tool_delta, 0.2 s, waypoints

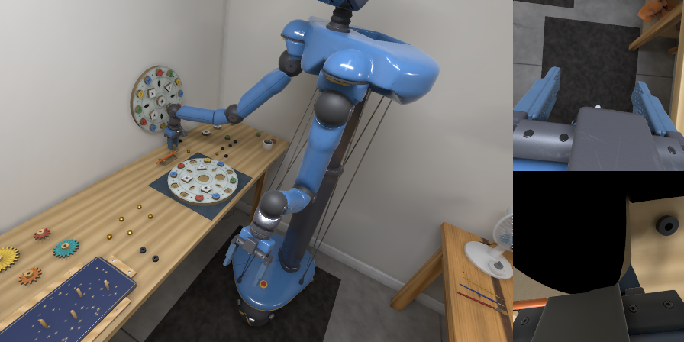R -352 859 1262, -9 99 5, 46 0 89, 34. L 63 693 419, -28 85 -44, -84 0 55, 94. Base. Camera 880, 9 61 79, 99 -15 0

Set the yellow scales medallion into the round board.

R497499482500500497488 L500500500 B500500500
